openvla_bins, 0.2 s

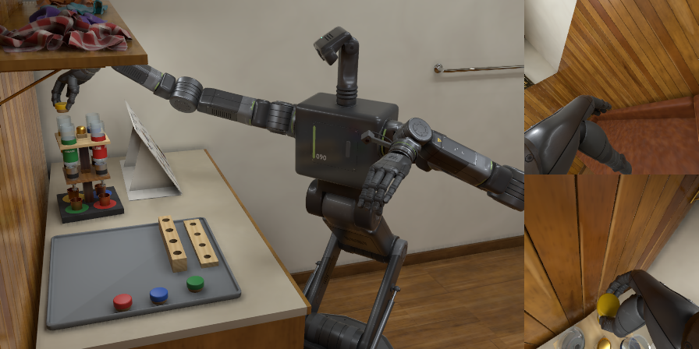R -649 -229 1805, -24 97 4, -82 -22 53, 38, tips 15 19 124, 24 72 125, 6 72 125, -10 43 56, -22 42 51. L 243 73 1227, -28 96 -6, 46 19 87, 96, tips 15 12 123, 21 -106 124, 4 -106 125, -13 -107 122, -28 -104 102. Base. Camera 1665, 1 -93 -38

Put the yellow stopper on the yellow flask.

127 127 135 128 128 128 61 128 128 128 128 128 128 128 128 128 128 128 128 128 128 128 128 128 128 128 128 128 255 128 128 128 128 128 128 128 128 128 128 128 128 128 128 128 128 128 128
